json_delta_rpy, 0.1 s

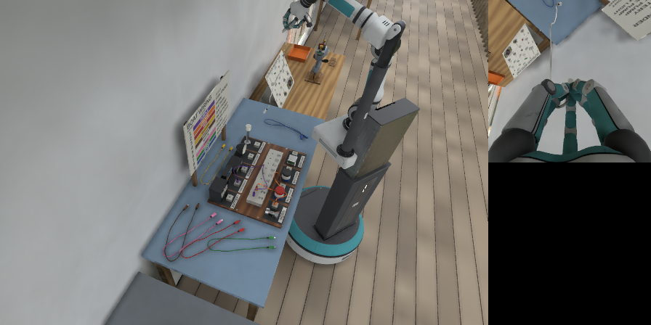R 536 199 1484, 43 21 -88, 70 53 47, 0, tips 0 -8 145, 7 -3 144, 5 6 144, -3 8 144, -8 -4 145. Base. Camera -698 1191 2196, 55 -35 -76, -49 -87 4

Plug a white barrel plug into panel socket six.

{"arm": {"grip": 0.12}}
